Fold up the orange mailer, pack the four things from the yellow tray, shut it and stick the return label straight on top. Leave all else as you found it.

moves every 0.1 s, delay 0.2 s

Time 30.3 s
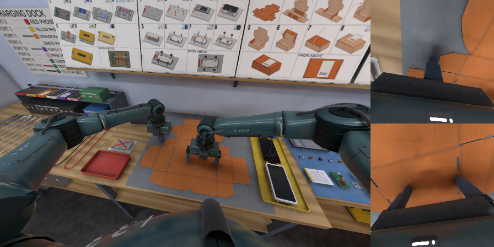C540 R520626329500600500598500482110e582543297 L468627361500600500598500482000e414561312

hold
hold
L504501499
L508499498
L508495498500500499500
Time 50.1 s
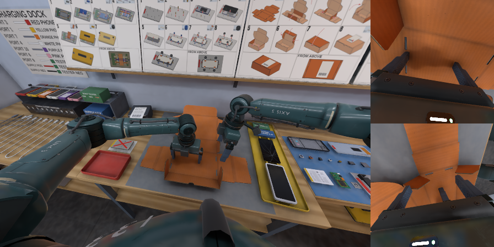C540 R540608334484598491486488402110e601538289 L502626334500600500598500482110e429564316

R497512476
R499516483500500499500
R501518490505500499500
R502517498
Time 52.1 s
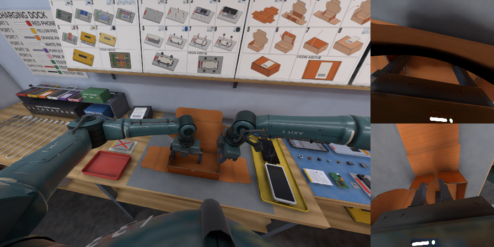C540 R538613329487598513486511402032e607539284 L502627334500600500598500482110e429564317

R501514497501501499500 L498499498500499503500
R501514496504501498500e500501500 L499485496500499501460e502499502
R502515494505502498500e501500500 L497471498500499500460e494489503
R501515493505502498500 L493466500500499500460e491483503
R501514492 L487471503500500500460e488483501
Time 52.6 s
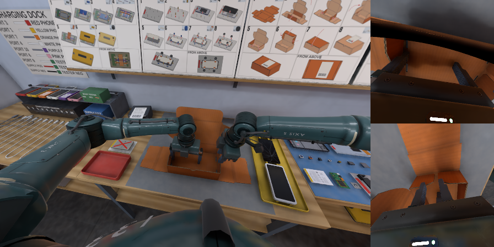C540 R538613329488598517485515402032e608538283 L501624333500600500598500482109e428564316

L482479503499500501460
R501514494497500499500 L477488505499500501460
L475495505500500500464
L473500505500500500500
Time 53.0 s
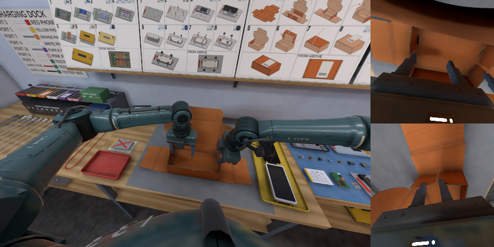C540 R538613328489596525483523404032e608537283 L495611333501600500599499483068e421557316

L475503505
L484503503
hold
hold
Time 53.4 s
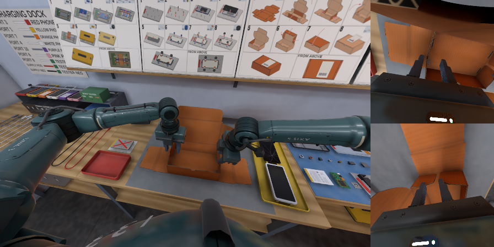C540 R538613328489596525483523404032e608536283 L485611335501600500599499483036e413556313

hold
hold
hold
L501501502
hold
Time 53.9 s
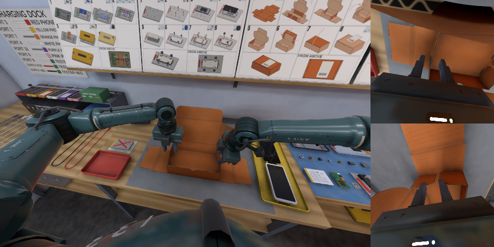C540 R538613328489596525483523404031e608536283 L484611335500600500599500483036e413556313

hold
hold
R501514494493500500500 L501512500500500500494
R501514494490500500500 L501524499
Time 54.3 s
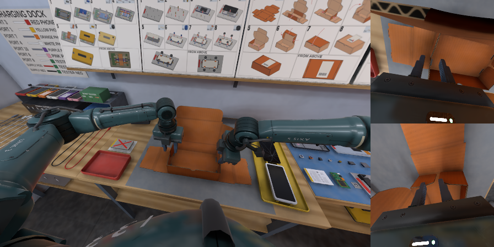C540 R538613328489596525483523404031e608536283 L484611335500600500599500483036e413556313

R501514495491500500500 L501530498
L501527499
L501517500
hold
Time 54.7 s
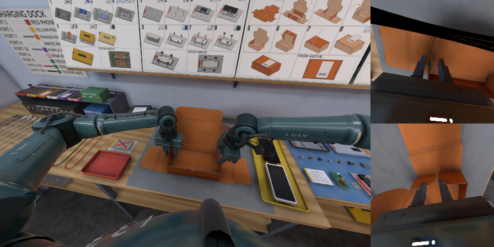C540 R538613328488598518484516403032e608537284 L485621335500600500599500483030e414561312

L501501501
L500501501500500500470
hold
hold
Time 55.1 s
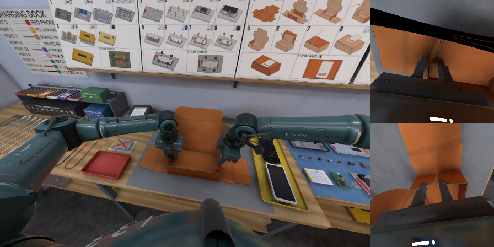C540 R538613328488598518484516403032e608537284 L485623335500600500599500483025e414562312

hold
hold
hold
L501501500
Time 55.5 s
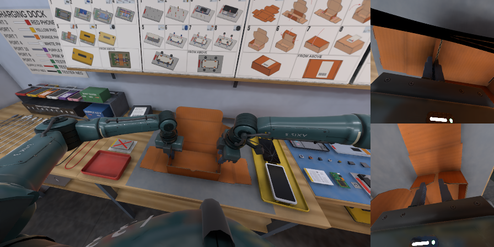C540 R538613328488598518484516403032e608537284 L485623335500600500599500483002e414562312

L501503500
L501505501
hold
L500505501
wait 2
R504499495
R509486495498498500500 L500504501
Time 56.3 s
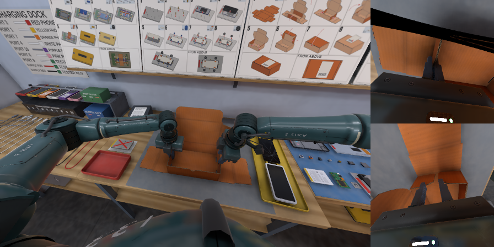C540 R538613328488598518483516403032e608537284 L485623335501600500599499483002e414562312

R519484497503489503500
R529490497508478506466
R535498496511470508500
R535500496513466509500
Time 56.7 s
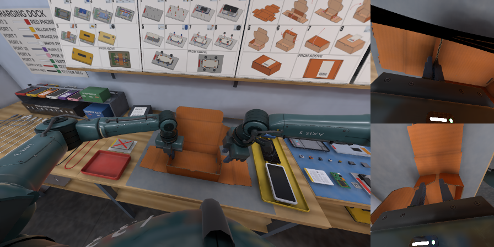C540 R546608326482596520498520402031e616535275 L485623335501600500599499483002e414562311

R533501496513466509500
R531502496513467508500
R529505495513468508500
R528509493513469508500
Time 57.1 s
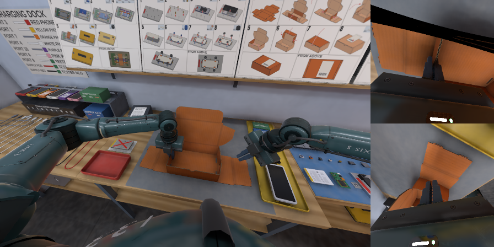C540 R560608324460589523539539417000e629541256 L485623335501600500599499483002e413562311

R528512492513468508500e507524475 L499498500
R527515490513467507500e503528481 L499486500e499489503
R523515490512471507500 L500474501e497485503
R513509494508483504500 L500468501
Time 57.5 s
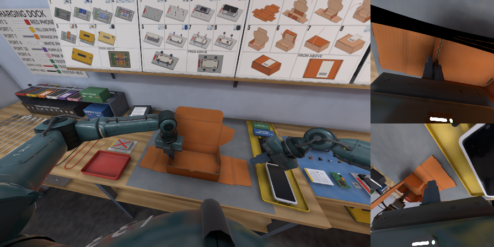C540 R572613320442580515565557449000e632549244 L485621334500600500599500483002e413560311

R504503498503494501500 L499468500
L499467500
L500473500
L500485500
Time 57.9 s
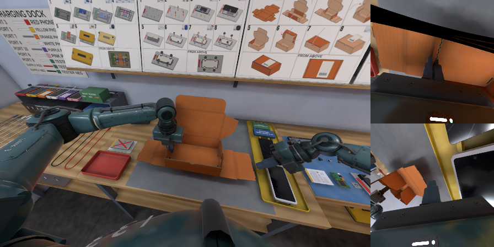C540 R575615318436576511569563464000e632552243 L484609335500600500599500483002e413556312

L500496500
hold
hold
hold
hold
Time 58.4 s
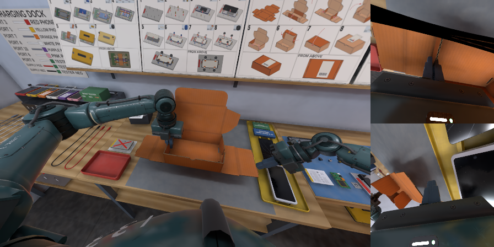C540 R575615318437577511569562464000e632552243 L484603335500600500599500483002e413553313

R499500500
R499500499
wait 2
R484511500500501500500
R470518500500502500500 L500502500
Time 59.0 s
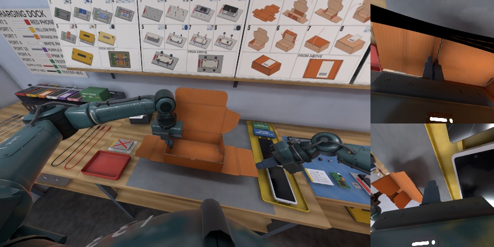C540 R575615318437577511569562464000e632552243 L484604335500600500599500483002e413553313

R472512500501500500500 L500513500
R484500501503498499500 L500524500
R488493502504496499500 L501529500
R486489503504496499500 L501528500
